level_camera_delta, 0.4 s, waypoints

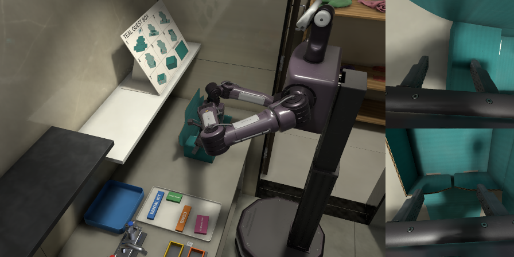R 92 1189 1417, 3 100 7, -94 0 34, 83. L 0 1176 1200, -34 93 17, 36 -4 93, 66. Base. Camera 1276, -1 66 75, 100 2 0

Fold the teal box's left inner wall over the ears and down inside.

R502510499500500500499 L507512521504502498501 B500500500
